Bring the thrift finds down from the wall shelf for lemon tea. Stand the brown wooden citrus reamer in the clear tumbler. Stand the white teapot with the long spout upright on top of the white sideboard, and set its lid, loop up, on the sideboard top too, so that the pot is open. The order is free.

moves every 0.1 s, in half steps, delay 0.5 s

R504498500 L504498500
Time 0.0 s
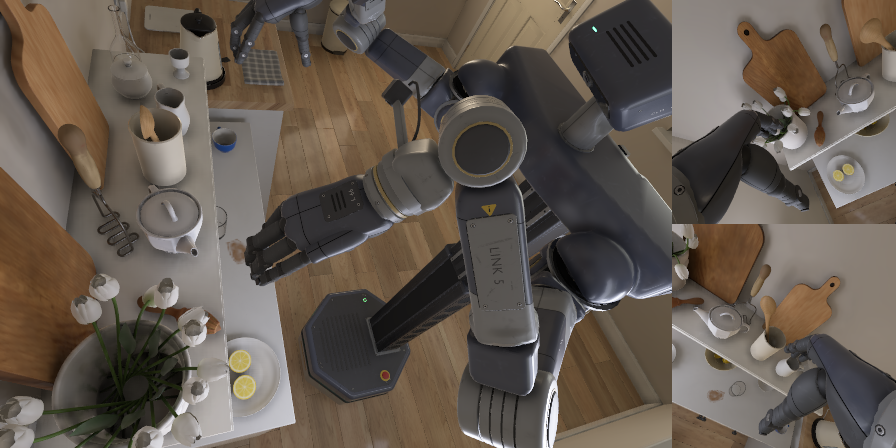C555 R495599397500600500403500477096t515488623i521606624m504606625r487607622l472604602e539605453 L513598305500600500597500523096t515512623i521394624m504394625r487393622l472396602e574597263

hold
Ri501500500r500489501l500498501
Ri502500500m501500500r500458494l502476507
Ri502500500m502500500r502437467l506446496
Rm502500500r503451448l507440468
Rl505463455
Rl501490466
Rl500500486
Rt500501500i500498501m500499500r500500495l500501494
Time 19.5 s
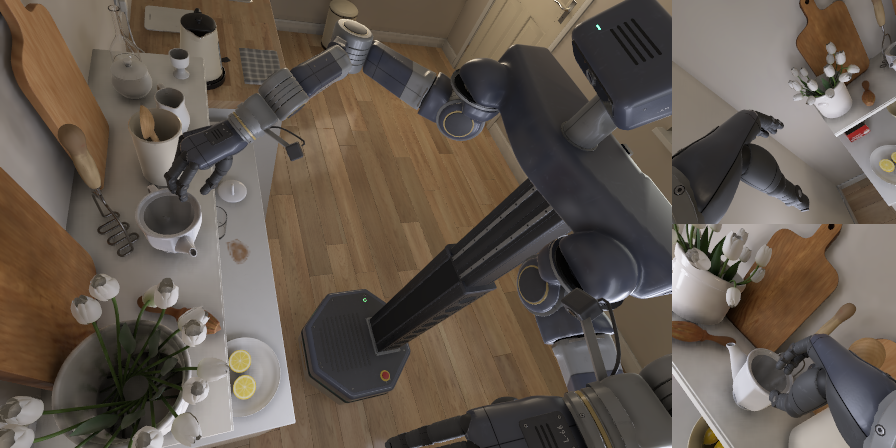C555 R468645353470593477427462443030t515524624i524569626m507570626r490541566l479539559e536618450 L554605255475597494594526522096t515512623i521394624m504394625r487393622l472396602e634623238

R504522500e498504496
R502514502e498504496
R502508502e498504496
R502502502e498502496
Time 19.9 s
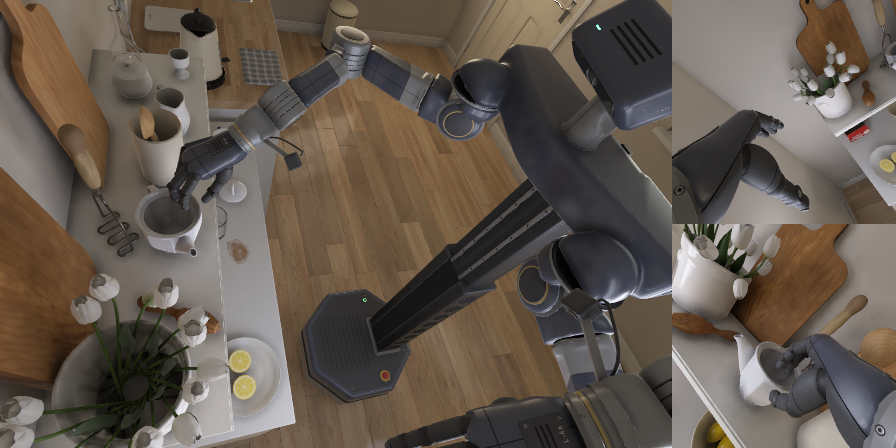C555 R468652353470593477427462443030t515524624i524569626m507570626r490541566l479539559e537623451 L554605255475597494594526522096t515512623i521394624m504394625r487393622l472396602e634623238

R504500502500500498500e498502496
hold
hold
Rt500504500i500494500m500495500
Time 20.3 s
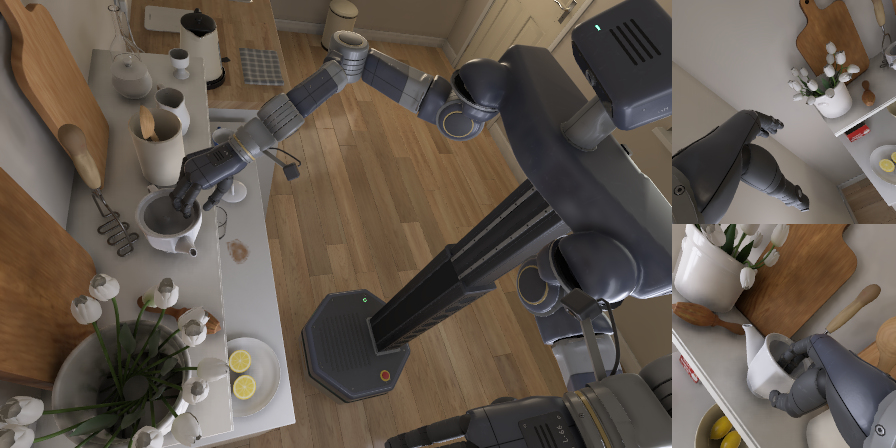C555 R468657352470593477427462443030t515524624i524569626m507570626r490541566l479539559e537624451 L554605255475597494594526522096t515512623i521394624m504394625r487393622l472396602e634623238

Rm500494500
Rt500504500i500493499m500494499
Rt499504500i500493499m500494499
Rt499504500m500494500
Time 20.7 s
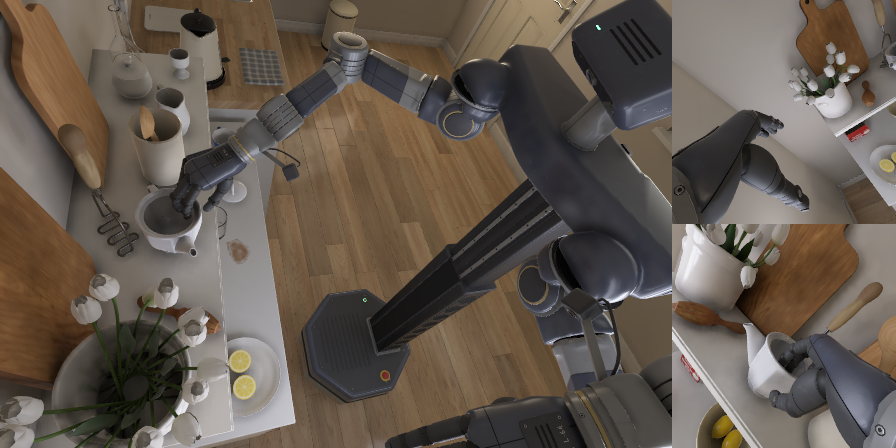C555 R468657352471593477427463442030t515524624i524569626m507570626r490541566l479539559e537625451 L554605255475597494594526522096t515512623i521394624m504394625r487393622l472396602e634623238

Rt500504500i500496500
Rt500504500i500501500m500495500
Rt500504500m500494500
Rt500505500m500494500
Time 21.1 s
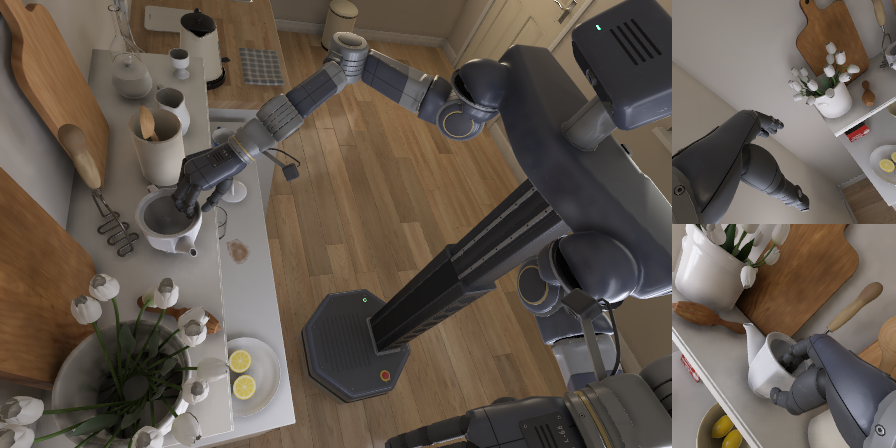C555 R468657352471593477427463442018t515529624i524561625m507562625r490541566l479539559e537625451 L554605255475597494594526522096t515512623i521394624m504394625r487393622l472396602e634623238

Rt500505500m500495500
Rt500505500m499499499
Rt500502499i499499500m499497498
Rt501508497i499496499m499494497r500500498l500500499
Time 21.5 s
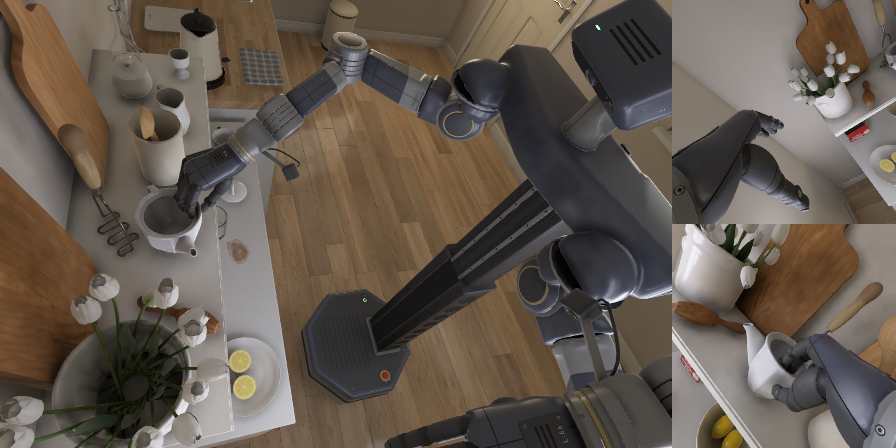C555 R468657352471593477427463443009t515534624i524560625m507555625r490541566l479539559e537625451 L554605255475597494594526522096t515512623i521394624m504394625r487393622l472396602e634623238

Rt501513495i499494498m499491496r500500497l500500497
Rt501515495i499494498m499491496
R502496504r500500497l501501497
R502492504t501514495m500491496r500500497
R502486504500500502500l501501498
R504480502r499500497l500500498
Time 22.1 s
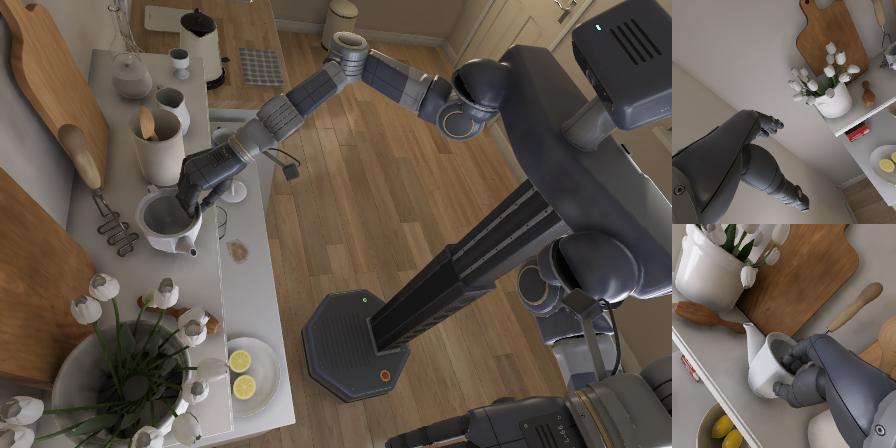C555 R468657352471593477427463442003t515538624i523558625m506553626r490541564l479539558e537625450 L554605255475597494594526522096t515512623i521394624m504394625r487393622l472396602e634623238

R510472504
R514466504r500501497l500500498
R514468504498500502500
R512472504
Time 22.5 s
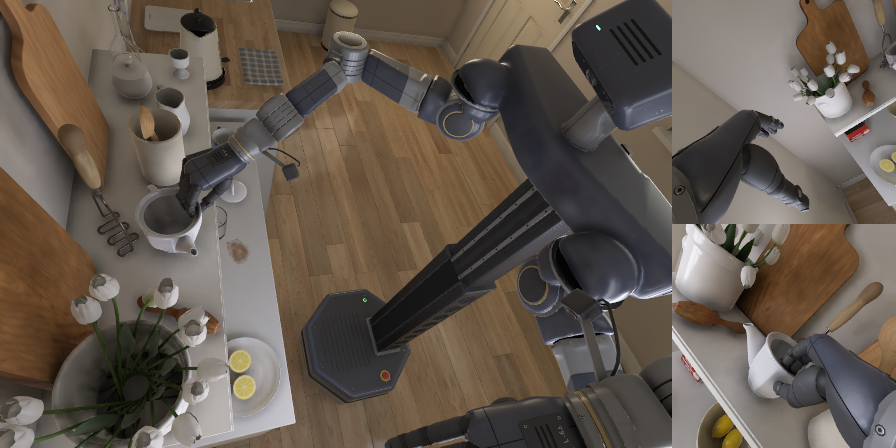C555 R468657352471593477427463442002t515538624i523558625m506552626r491541561l479540555e537624451 L554605255475597494594526522096t515512623i521394624m504394625r487393622l472396602e634623238

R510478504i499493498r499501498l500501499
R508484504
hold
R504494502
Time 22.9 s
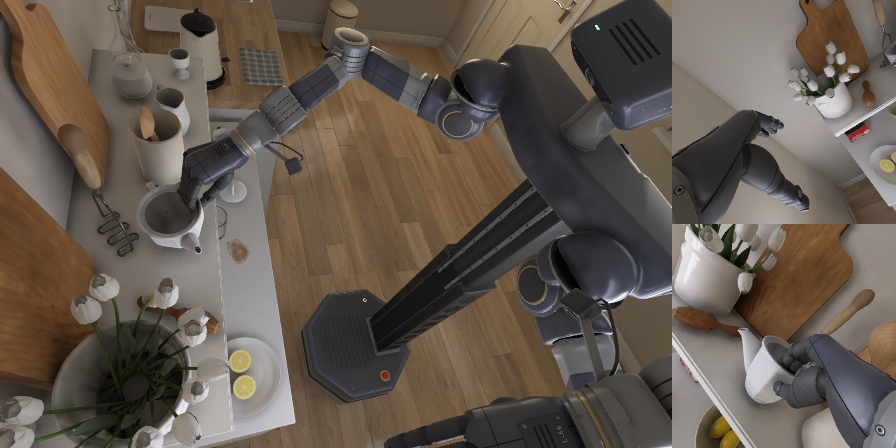C555 R470651353471593477427463442003t514538624i523559625m507553626r490541558l479540553e537622451 L554605255475597494594526522096t515512623i521394624m504394625r487393622l472396602e634623238

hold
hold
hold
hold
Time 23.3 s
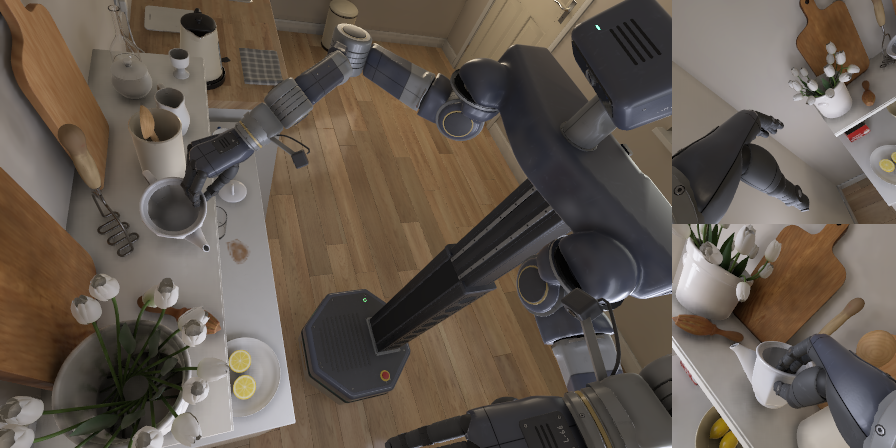C555 R471648353471593477427463442003t515538624i523560625m507553626r490542556l478541552e537620452 L554605255475597494594526522096t515512623i521394624m504394625r487393622l472396602e634623238

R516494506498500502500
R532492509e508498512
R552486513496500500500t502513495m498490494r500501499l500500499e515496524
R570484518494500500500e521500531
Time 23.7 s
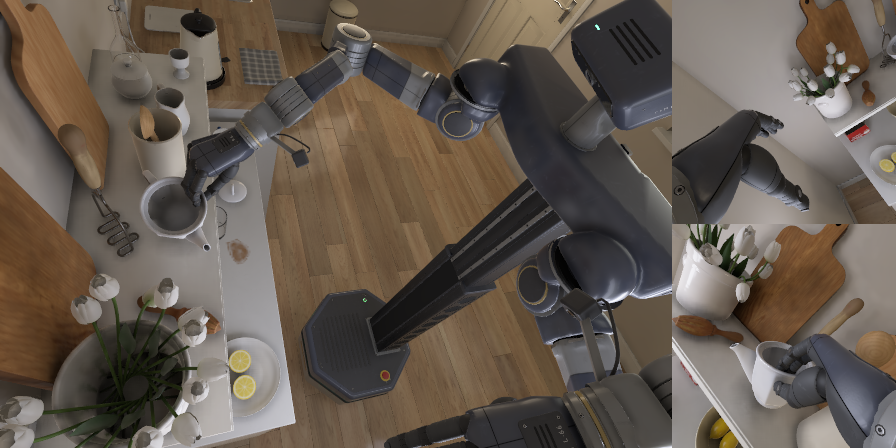C555 R471648353471593477427463442003t515538624i523559625m507553626r490542556l478541552e537620452 L554605255475597494594526522096t515512623i521394624m504394625r487393622l472396602e634623238

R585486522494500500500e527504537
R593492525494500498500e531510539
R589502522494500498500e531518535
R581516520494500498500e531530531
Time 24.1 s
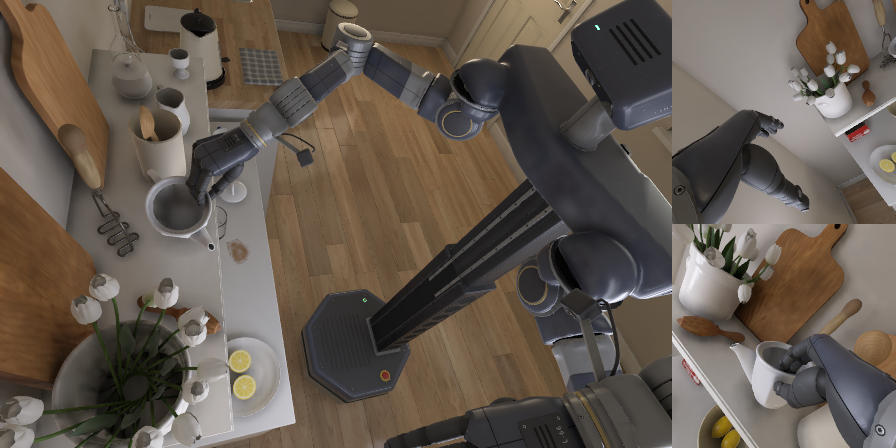C555 R475647354471593476427462443003t515538624i523559625m507553626r490542556l478541551e539620456 L553605255475597494594526522096t515512623i521394624m504394625r487393622l472396602e634622238

R570538518494500498500e531542525
R558554516492500498500e535552523
R548568511492500498500
R540580511494500498500
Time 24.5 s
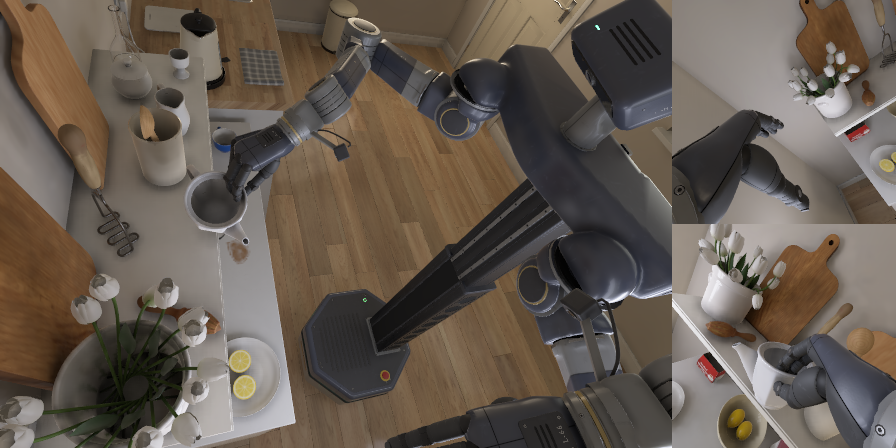C555 R494645358472592472427461445003t515538624i523560625m505552626r490543555l478541551e546622464 L554605255475597494594526522096t515512623i521394624m504394625r487393622l472396602e634622238

R530592509494498498500
R522598507494500500500e558580504
R514602504494500500500t501513496i499492497m500492496e560576498
R508602502494500498500e560570492
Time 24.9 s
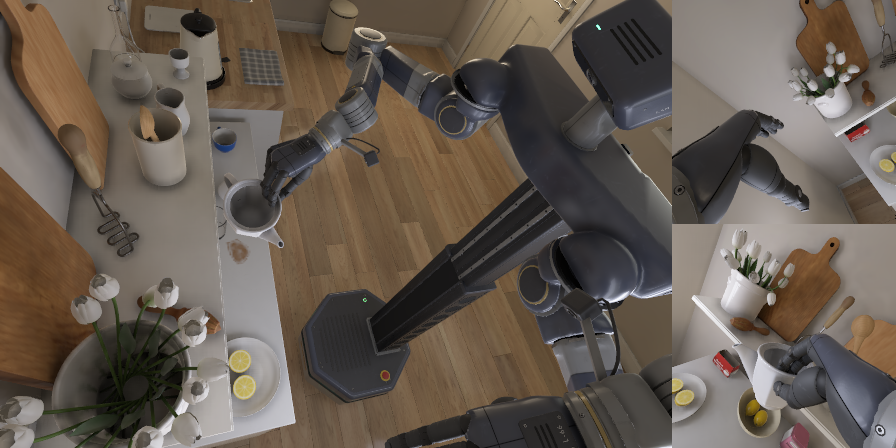C555 R508655361473591468426459447003t515538624i523560625m505552626r490543555l478541551e554634470 L554605255475597494594526522096t515512623i521394624m504394625r487393622l472396602e634623238

R500602500494500498500
R494602500492498500500
R490604500492498500500
R486604500494500498500
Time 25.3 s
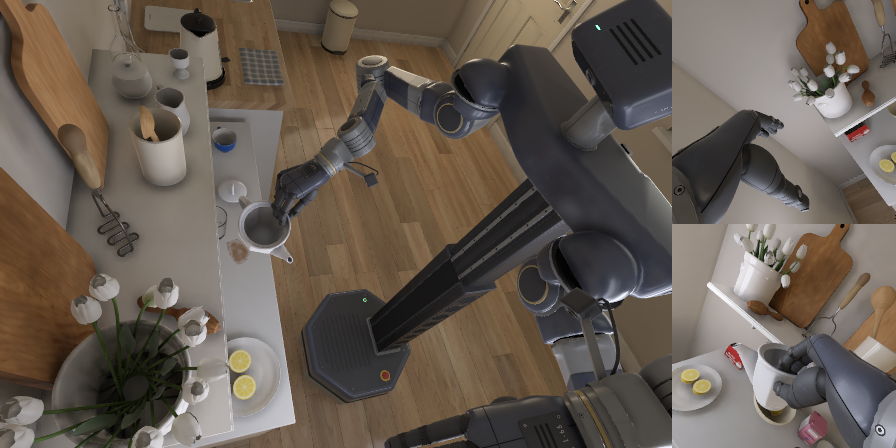C555 R513676363475590464425458449003t515538624i523560625m505552625r490543555l478541551e567653471 L554605255475597494594526522096t515512623i521394624m504394625r487393622l472396602e634623238

R482602497494500498500
R480602497492500500500
R482600497492500500500
R482596497494500500500
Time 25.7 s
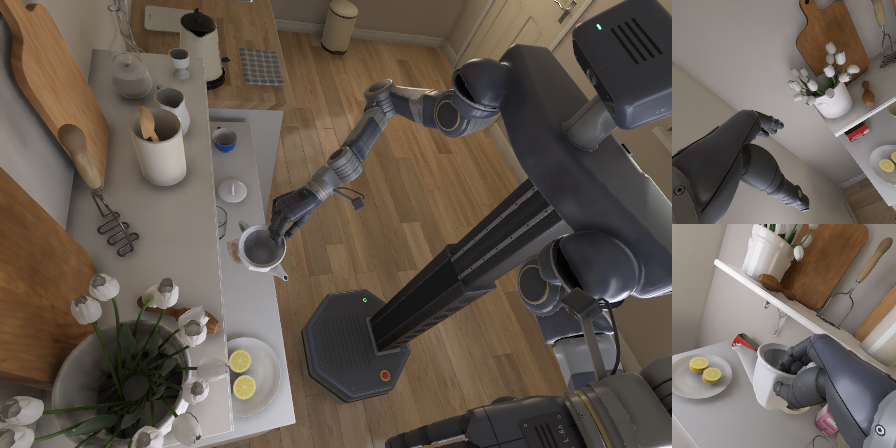C555 R512700362477588459424457450003t515537624i523560625m505552626r490543555l478541551e579666467 L554605255475597494594526522096t515512623i521394624m504394625r487393622l472396602e634623238

R484586500494500500500
R488574500
R494558502496502500500
R498542502
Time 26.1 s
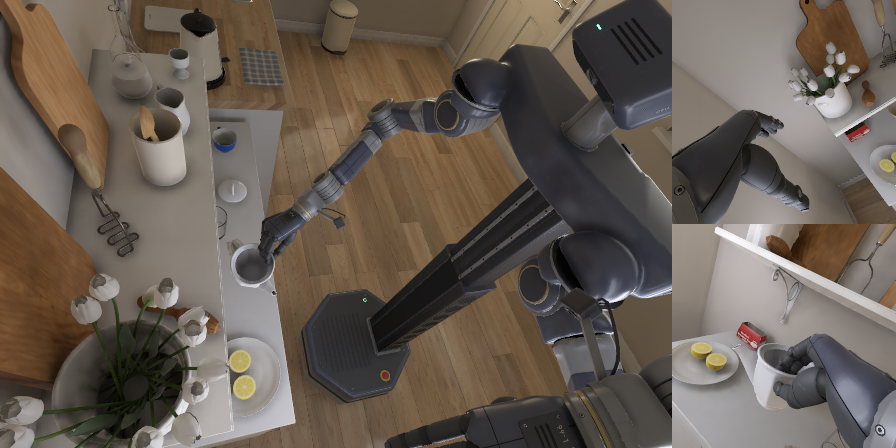C555 R508724361479587455424457452003t515537624i523560625m505552626r490543555l478541551e582675458 L554605255475597494594526522096t515512623i521394624m504394625r487393622l472396602e634623238

R500526502
R502516502
R502508502
R502504500
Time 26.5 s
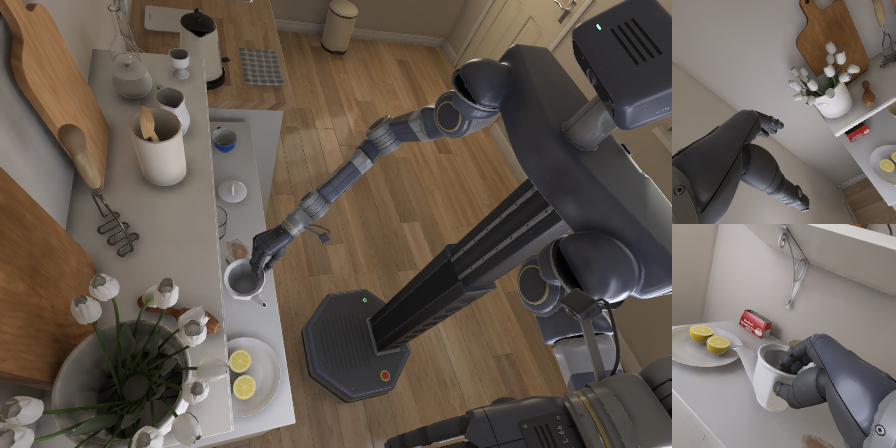C555 R504743360480586452423456454003t515537624i523560625m505551626r490543555l478541551e582681449 L554605255475597494594526522096t515512623i521394624m504394625r487393622l472396602e634622238

hold
hold
hold
Rt500507498i500496499m500496498
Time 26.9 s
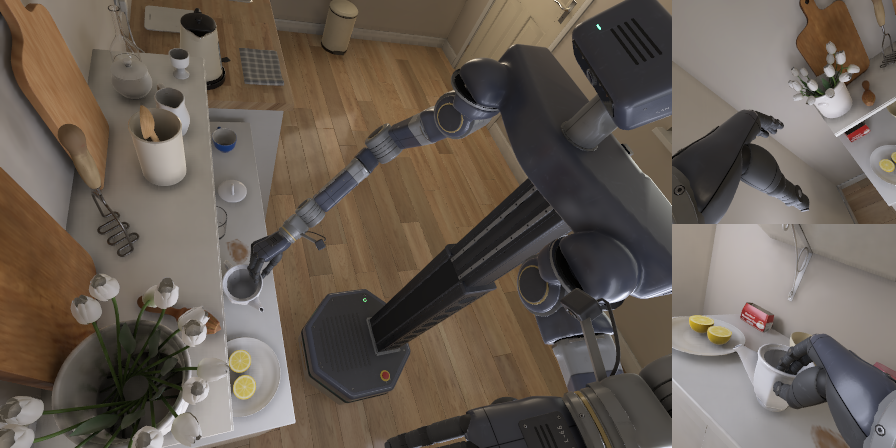C555 R504750360480585452423456454003t515537624i523560625m505551626r490543555l478541551e582682446 L554605255475597494594526522096t515512623i521394624m504394625r487393622l472396602e634623238

Rt499500500i500499500m500499500
R502496502t500499500i500502500m500502500
R502494502t500498500i500503500m500503500
Rt500497500i500504500m500504500
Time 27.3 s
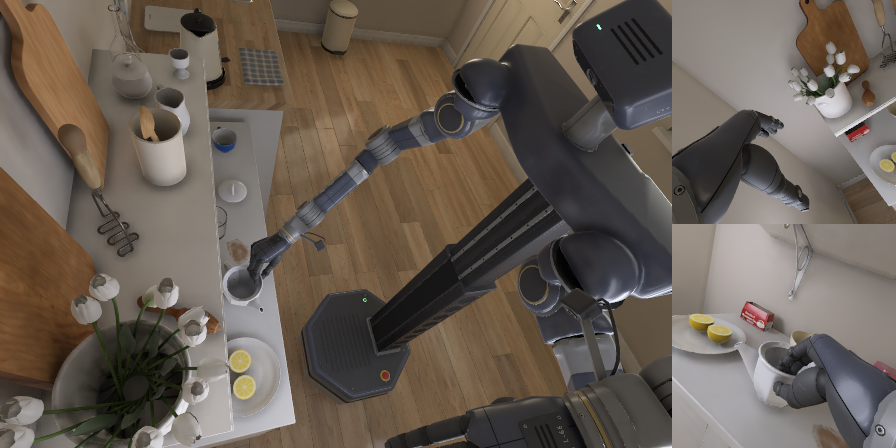C555 R504750360480585452423456454003t515537624i523560625m505551626r490543555l478541551e582683446 L554605255475597494594526522096t515512623i521394624m504394625r487393622l472396602e634623238

R502496502t500493500i500508500m499513500r500499502l500499501
R502496502t501484499i500515500m500519499r500498506l501498505
Rt501477499i500521500m500520499r500499504l501499504
R502498502t500480500i500518500m501520500r500499503l501498504
R502494502i500509500m501514500r500499505l501499504
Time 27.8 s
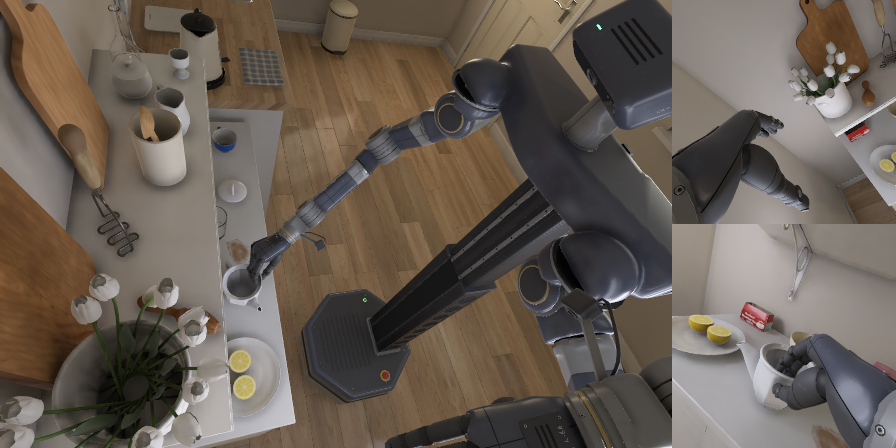C555 R504749360479585452423456454012t514532625i523564626m506556626r490543556l478541551e582682446 L554605255475597494594526522096t515512623i521394624m504394625r487393622l472396602e634623238

R502488502t500496500
R502480502r500500504l500501503
R502464500502500500500l500500501
R502448496502498502500l500500501
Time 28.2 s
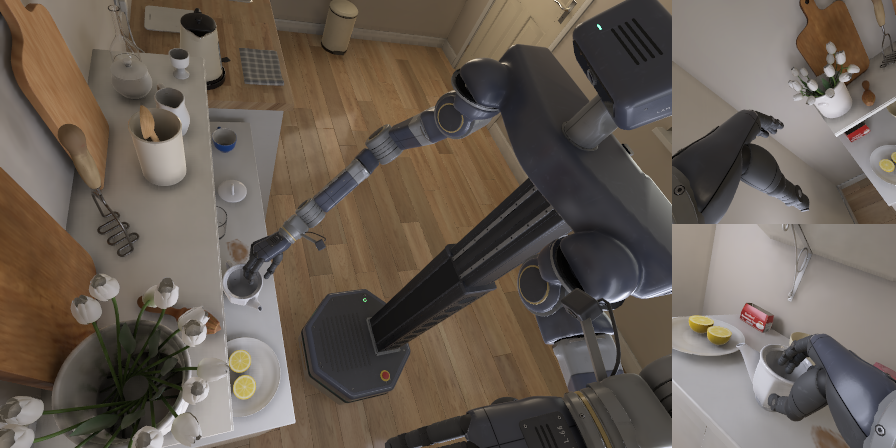C555 R504749360479585452423456454055t515511624i523584626m505578625r490541560l478539555e582682446 L554605255475597494594526522096t515512623i521394624m504394625r487393622l472396602e634623238

R506432488506496504500
R509418478510494504500
R511410464512492506500
R511406456516490510500e448470511
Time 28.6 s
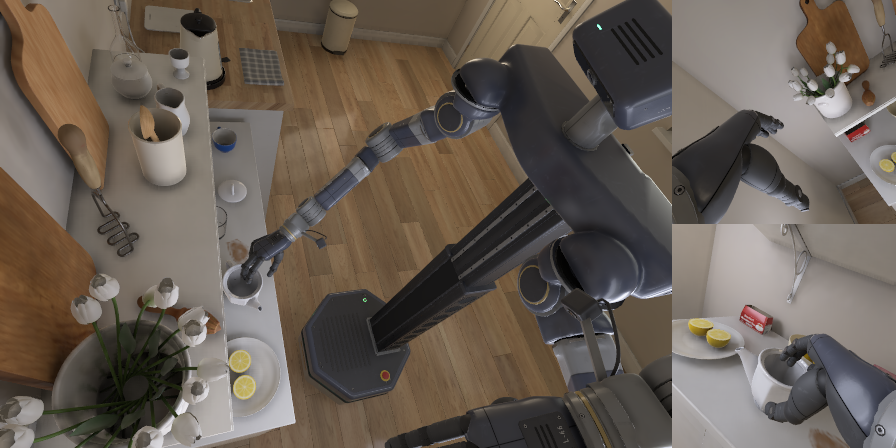C555 R504744360479585452423456454064t515508624i523587626m506586625r490540566l479539559e582681449 L554605255475597494594526522096t515512623i521394624m504394625r487393622l472396602e634623238

R511404452518488512500
R511402448520488513500
R508402446520488513500
R504404446520488513500
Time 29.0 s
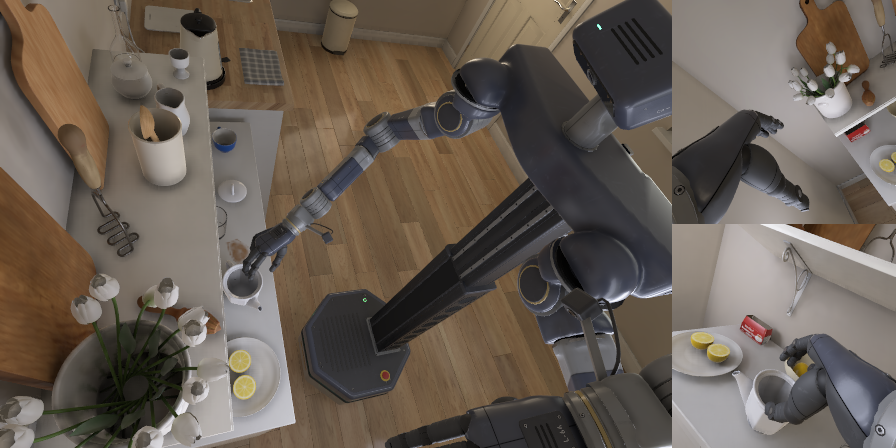C555 R505727355478588457427456448064t515508624i523587626m506586625r490540566l478539559e578676454 L554605255475597494594526522096t515512623i521394624m504394625r487393622l472396602e634623238

R498406446520488513500e401430457
R494406446520488513500e403418449
R488406446520488513500e414410440
R482408443520488513500e426406434
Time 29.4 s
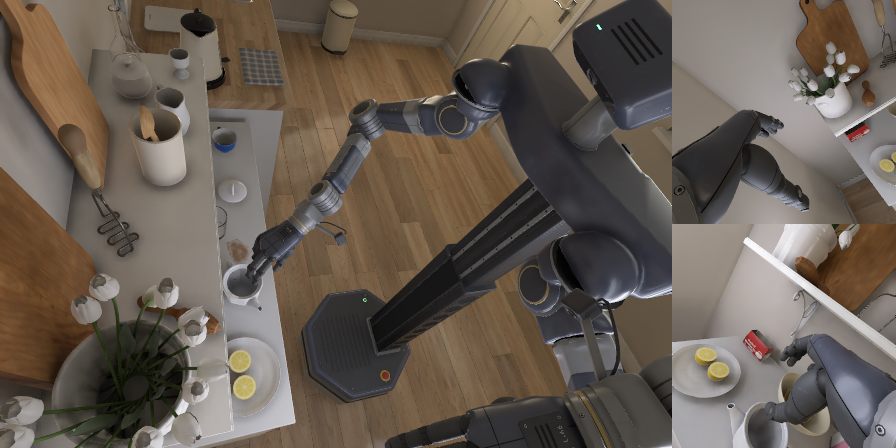C555 R507706344473591468436459435064t515508624i523587626m506586625r490540566l478539560e561667453 L554605255475597494594526522096t515512623i521394624m504394625r487393622l472396602e634623238

R478410443520488513500e438404430
R474412445520488513500e452404431
R470416445520488513500e466410429
R466426445518488512500e478418427
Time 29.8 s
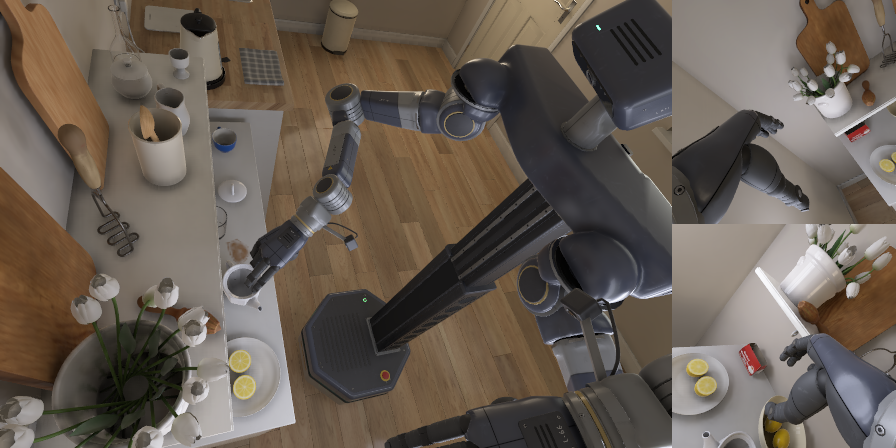C555 R505685332467592480446464424064t515508624i523587626m506586625r490540566l478539560e540649441 L554605255475597494594526522096t515512623i521394624m504394625r487393622l472396602e634622238

R460444445518486512500e488436428
R456462445518488512500
R455480451516490512500
R459496461514490510500
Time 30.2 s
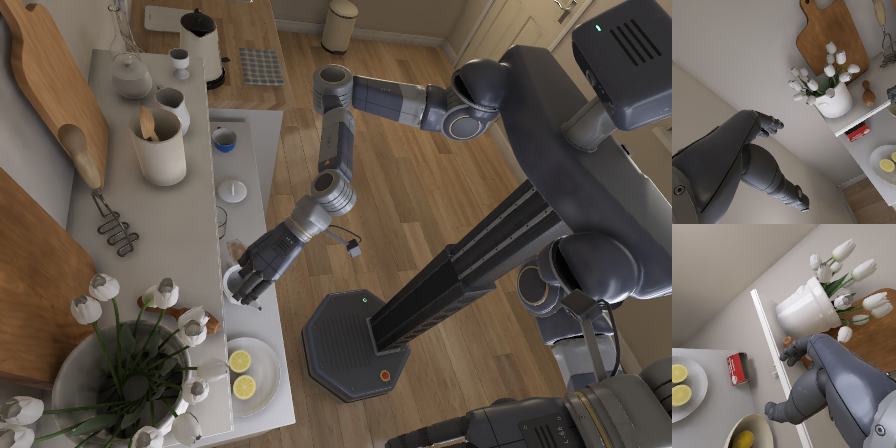C555 R498666319460591491457473414064t515508624i523587626m506586625r490540566l478539560e529628425 L554605255475597494594526522096t515512623i521394624m504394625r487393622l472396602e634623238

R469506473510492508500
R480508485506496506500
R492506496
hold
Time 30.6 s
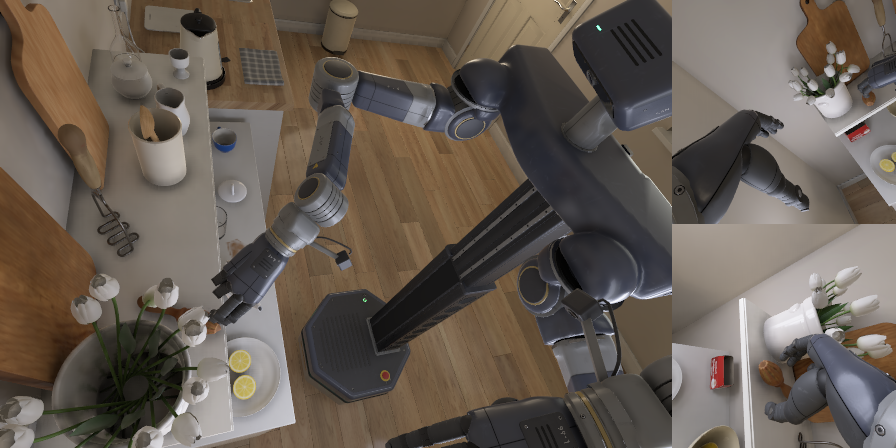C555 R488657306452588500467482407064t515508624i523587626m506586625r490540566l478539560e527618410 L554605255475597494594526522096t515512623i521394624m504394625r487393622l472396602e634622238

hold
hold
R500506502
R496514502
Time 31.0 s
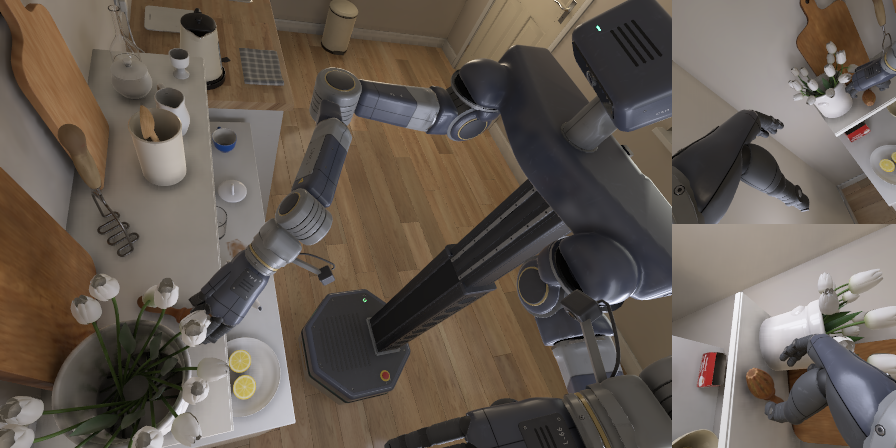C555 R483659302449586503471486405064t515508624i523587626m506586625r490540566l478539560e528618403 L554605255475597494594526522096t515512623i521394624m504394625r487393622l472396602e634622238

R494522504
R492528506e500510494
R490534506500500500500
R490536504
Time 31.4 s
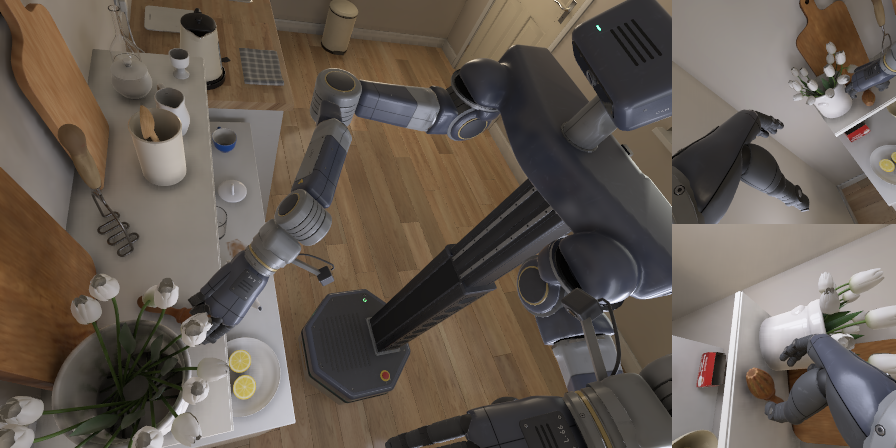C555 R483659302449586503471486405064t515508624i523587626m506586625r490540566l478539560e528618403 L554605255475597494594526522096t515512623i521394624m504394625r487393622l472396602e634622238

R492530504
R494522504
R496512504
R498506504
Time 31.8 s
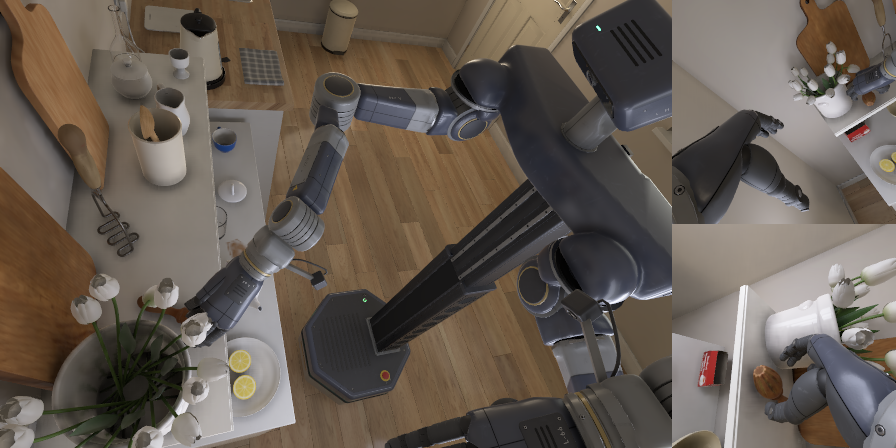C555 R480666302449586503471486405064t515508624i523587626m506586625r490540566l478539560e528621403 L554605255475597494594526522096t515512623i521394624m504394625r487393622l472396602e634622238

hold
hold
hold
hold
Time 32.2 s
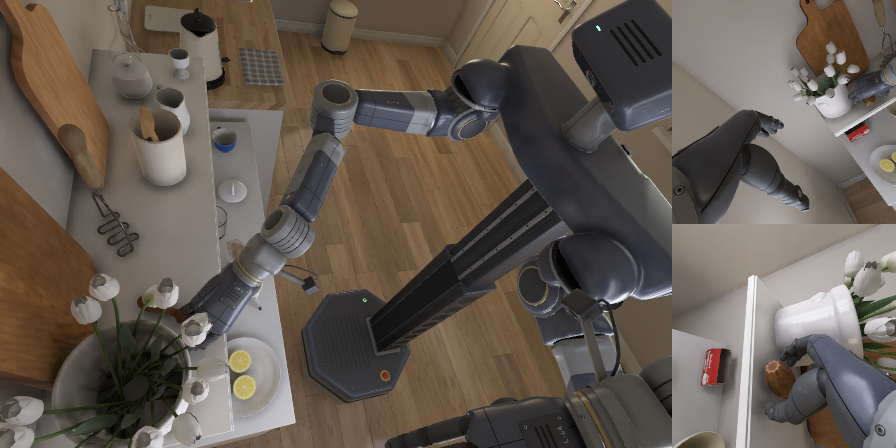C555 R479671302449586503471486405064t515508624i523587626m506586625r490540566l478539560e529624402 L554605255475597494594526522096t515512623i521394624m504394625r487393622l472396602e634622238

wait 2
R504498504
hold
R502498504
hold
Rt500505500i500498500m500496500
Rt500506500i500497500m500495500
Rt500506500i500497500m500495500
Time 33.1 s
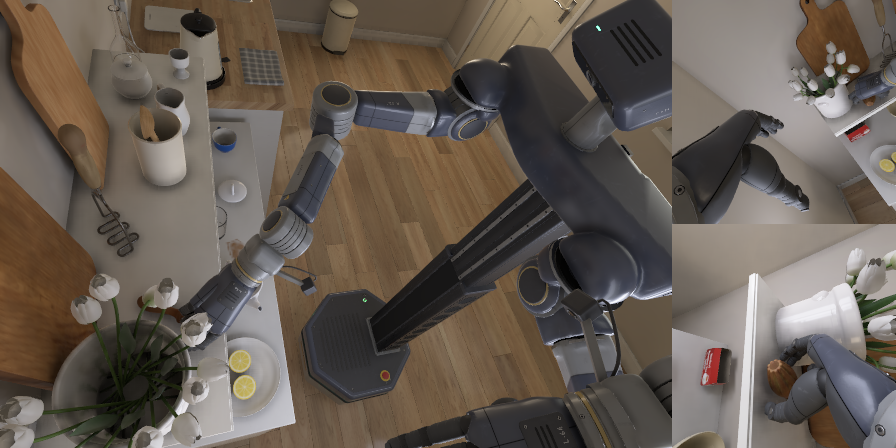C555 R478672302449586503471486405064t515508624i523587626m506586625r490540566l478539560e529624402 L554605255475597494594526522096t515512623i521394624m504394625r487393622l472396602e634622238

Rt500505500i500497500m500495500
Rt500504500i500496500m500495500
Rt500504500m500495500
Rt500503500i501496500m500495500
Rt500503500i501495500m500495500
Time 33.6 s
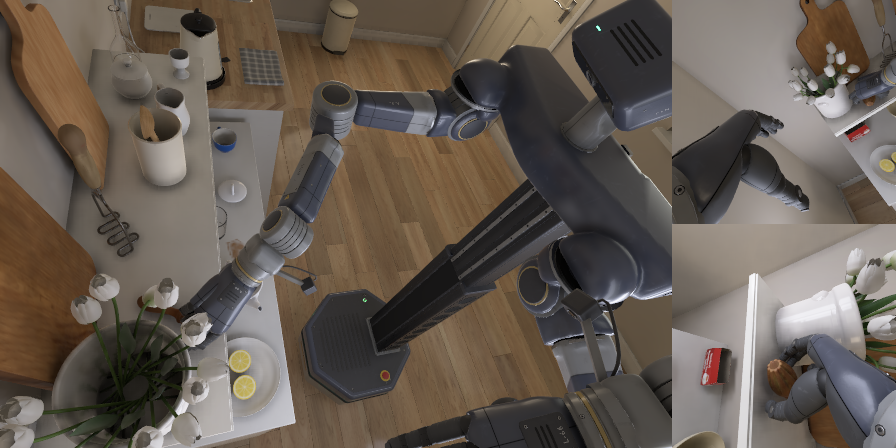C555 R478672302449586503471486405056t515512624i523585626m506582625r490540566l478539560e529624402 L554605255475597494594526522096t515512623i521394624m504394625r487393622l472396602e634622238

Rt500503500i500495500m500495500
Rt500503500i500494500m500498500
Rt500499500i500494500m500501500
Ri500494500
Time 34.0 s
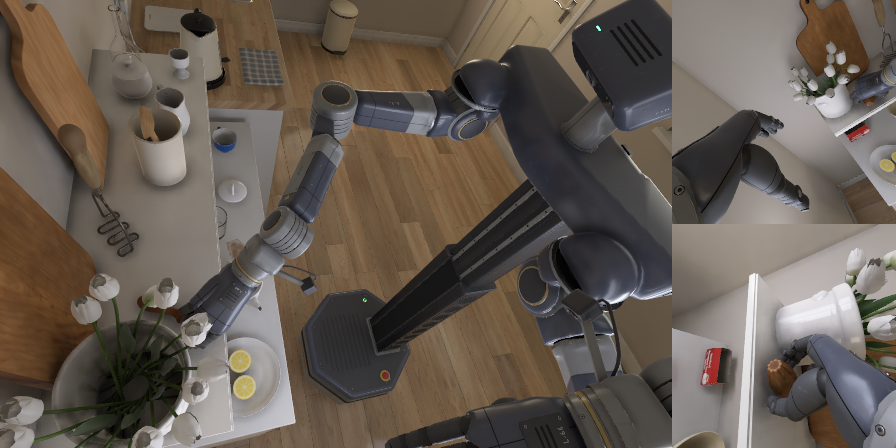C555 R478672302449586503471486405046t515517624i523581626m506576625r490540566l478539560e529624402 L554605255475597494594526522096t515512623i521394624m504394625r487393622l472396602e634622238

Ri500493500
Ri500493500
Rt500503500i500498499m500498499
Rt500509499i499497499m500496499r500500499l501501499
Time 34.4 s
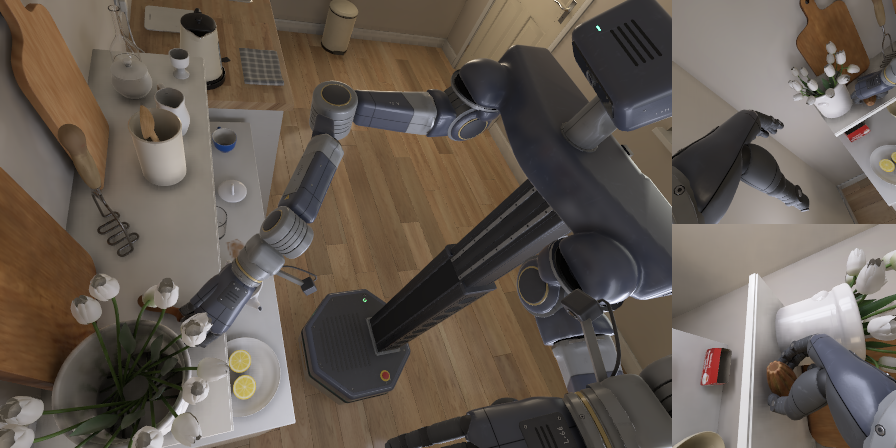C555 R478672302449586503471486405040t515519624i524574626m506573626r490540566l478539560e529624402 L554605255475597494594526522096t515512623i521394624m504394625r487393622l472396602e634622238

Rt501514498i499496498m500494498r500500497l501500497
Ri499494498l501500497
Rt501512498i499493498m500494499r500500497l501500497
R504492504t501512498r500500497l501500497
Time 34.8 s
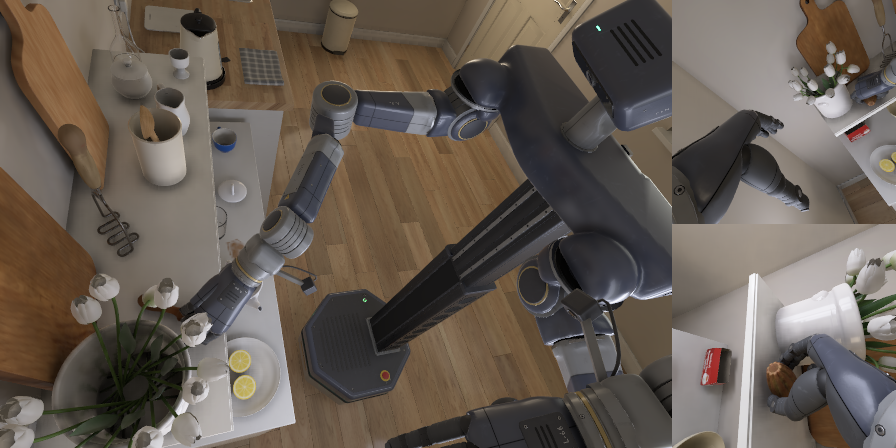C555 R478672302449586503471486405039t515516624i524567626m506574625r490540566l478539560e529624402 L554605255475597494594526522096t515512623i521394624m504394625r487393622l472396602e634622238

R506486504m500495499
R506480502r500500497l500500498
R508474502
R510470502r500501497l500501498
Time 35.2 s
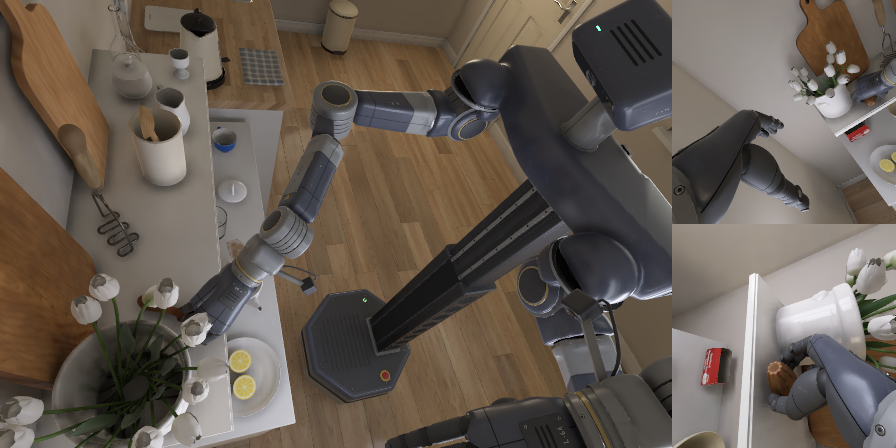C555 R478672302449586503471486405036t515519624i524568625m506572625r490540563l479539557e529624402 L554605255475597494594526522096t515512623i521394624m504394625r487393622l472396602e634622238

R510472502e500482498
R508478502e498482494
R506484502t501514497i499492498m500494498r500501499l500501499
Rt501516497m500493498
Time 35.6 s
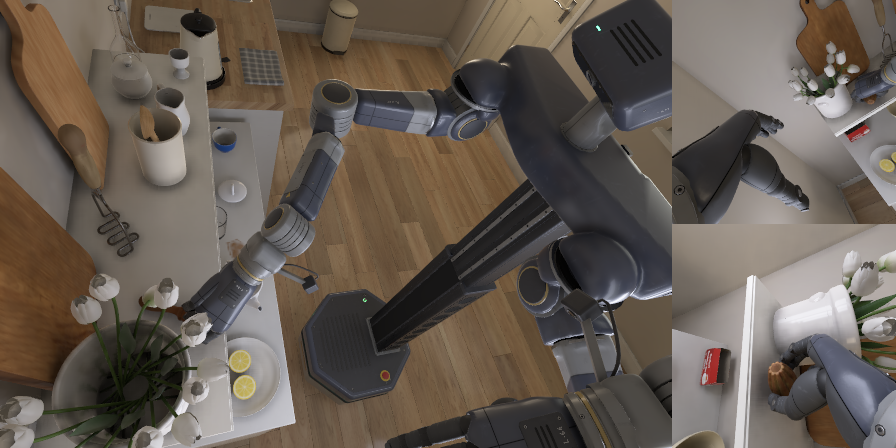C555 R479669302449586503471486405035t515519624i524568625m506571625r490540560l479539554e529623402 L554605255475597494594526522096t515512623i521394624m504394625r487393622l472396602e634622238

Ri499491498
Rt501516497r499501499l500501499
hold
R504498506500502500500r500501499
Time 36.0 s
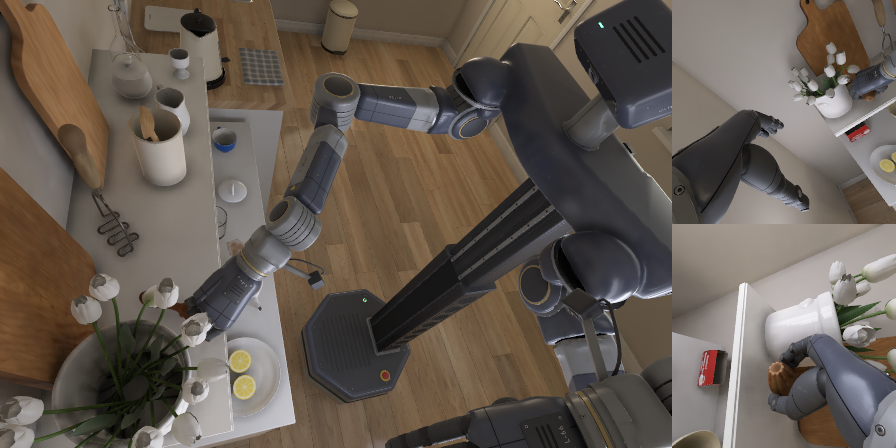C555 R480664302449586503471486405035t515519624i524568625m506571625r490541557l479540552e528620403 L554606255475597494594526522096t515512623i521394624m504394625r487393622l472396602e634623238

R510496512498504498500
R519492525496504496500
R531488541492508494500
R542484557490512492500
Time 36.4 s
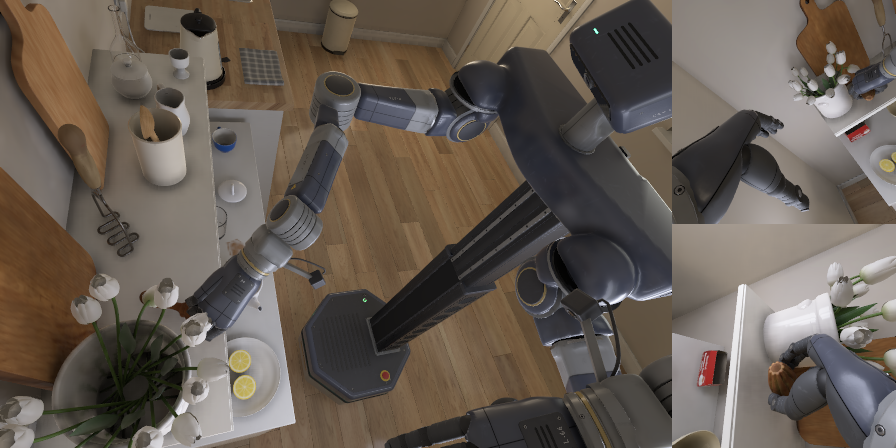C555 R480663302449586503471486405035t515519624i524568625m507571625r490542556l478542551e528619403 L554605255475597494594526522096t515512623i521394624m504394625r487393622l472396602e634623238

R554482570486514488500e498498570
R562480580484516486500e502500578
R564482584482518486500e508508582 Le494502500
R564486584482518484500e514516582
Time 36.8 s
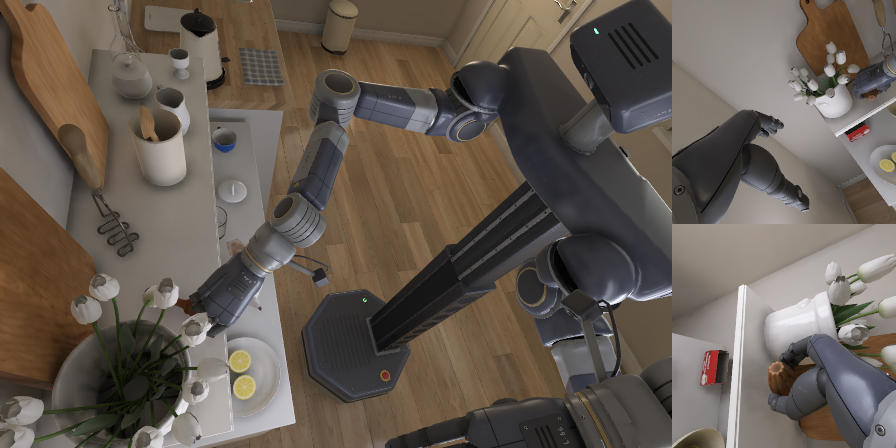C555 R483662305451587503468485406035t515519624i524568625m507571625r490543556l478542551e528619408 L554605255475597494594526522096t515512623i521394624m504394625r487393622l472396602e634623238

R560490582482518484500e518516577
R556496582484518484500
R550504579484518484500
R542514577482518484500
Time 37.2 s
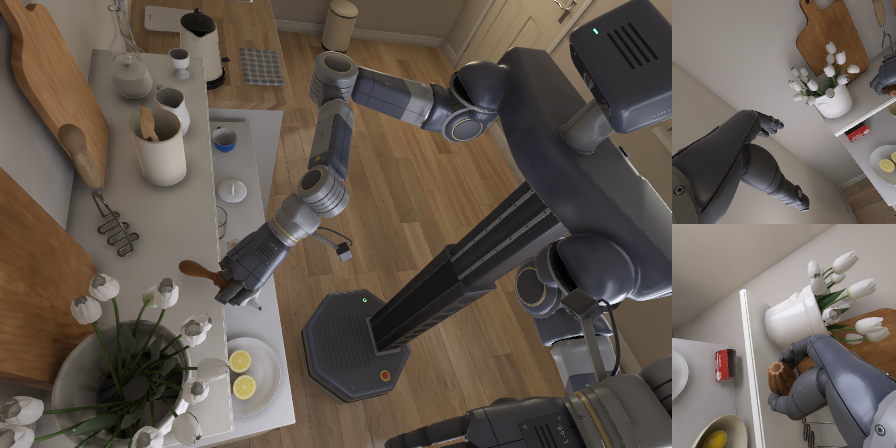C555 R495659320459591498456478413035t515519624i524568625m507571625r490543556l478542551e528620426 L554605255475597494594526522096t515512623i521394624m504394625r487393622l472396602e633623238

R536528577482518484500
R530538575484518486500e556550574
R522548573484518486500e568554574
R514556568484518484500e576560566
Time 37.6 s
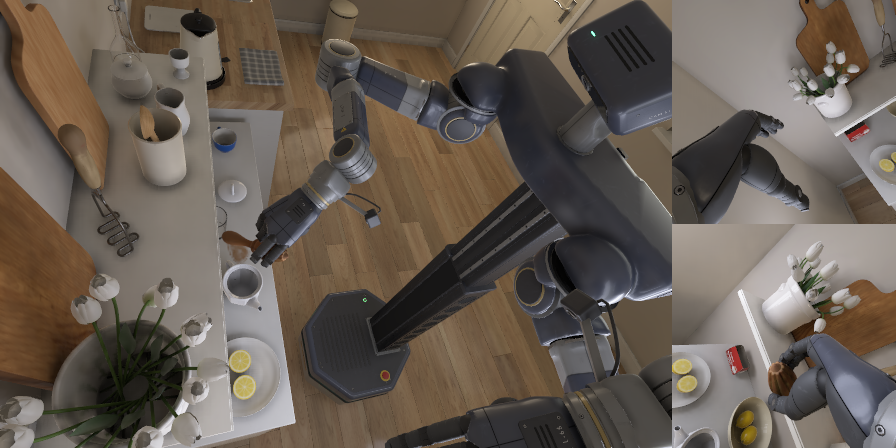C555 R508657337469595490442473423035t515519624i524568625m507571625r490543556l478542551e533625444 L554605255475597494594526522096t515512623i521394624m504394625r487393622l472396602e633623238

R506566566484518484500e586564560
R500572564482518486500e597558555
R490574560482518486500
R482574560484518486500
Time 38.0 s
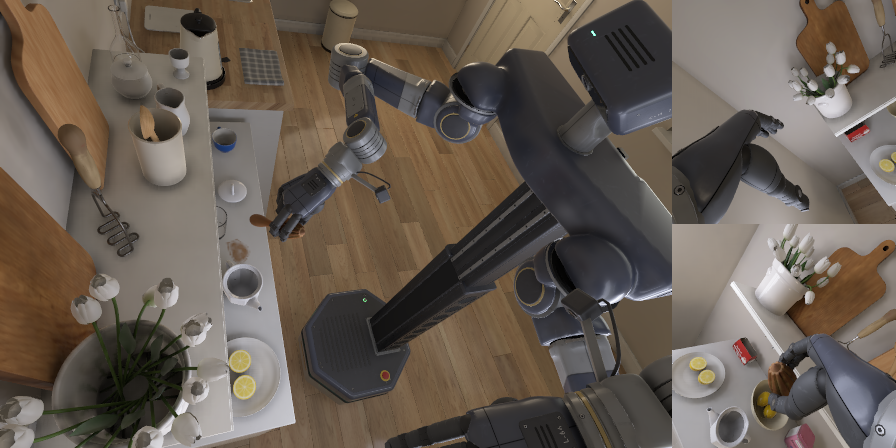C555 R515664353478596481429471436035t515519624i524568625m507571625r490543556l478542551e546637461 L554605255475597494594526522096t515512623i521394624m504394625r487393622l472396602e633623238

R472572557484516486500
R465566553482516486500
R455560549482518484500
R447556547484518484500t502516497m499492497e504492508
